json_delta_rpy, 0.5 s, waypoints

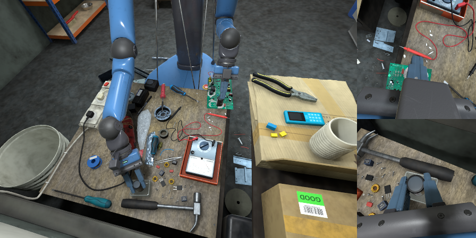R 775 -13 62, 57 42 -70, 59 -80 0, 29. L 352 239 106, 57 3 -82, 10 -99 3, 0. Camera 868 206 676, -53 -19 -83, -22 97 -8

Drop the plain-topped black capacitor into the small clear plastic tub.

{"right": {"position": {"x": -0.3, "y": -0.3, "z": 0.3}, "grip": 0.65}, "left": {"grip": 0.43}}
